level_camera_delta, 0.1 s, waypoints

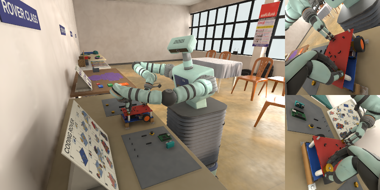R 17 460 1039, -1 100 -1, -58 -1 -81, 16, tips 9 24 104, 21 52 105, 6 54 106. L -101 454 896, 0 100 0, -34 0 -94, 9, tips 24 -29 103, 19 -51 104, 5 -51 104. Base. Camera 560, 0 35 94, 100 1 0

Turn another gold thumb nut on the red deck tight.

R501496499500500500503t500499500i500501500m500501500 L502501499500501501516t491510501i501491501m501492501 B500499500
